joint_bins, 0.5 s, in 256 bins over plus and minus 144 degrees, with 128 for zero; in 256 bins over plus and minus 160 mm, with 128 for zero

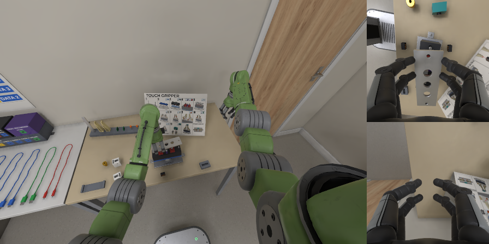R joints 21 56 23 17 141 116 30, 663 -422 200, 1 -1 -100, -1 100 -1, 22, tips 18 -19 146, 18 19 147, -18 19 146, -18 -19 146. L joints -19 15 39 58 60 -147 -93, 553 31 156, -1 -1 -100, 99 15 -1, 50, tips 18 33 146, 18 -33 146, -18 -33 146, -18 33 146. Torso joints 821. Base. Camera 113 -19 817, 66 -14 -74, -21 -98 0

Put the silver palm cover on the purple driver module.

128 128 128 128 128 128 128 44 128 128 128 128 128 128 128 128 128 128 128 128 127 130 122 129 124 134 120 70 128 128 128 128 128 128 128 128 128 128 128 128 128 128 128 128
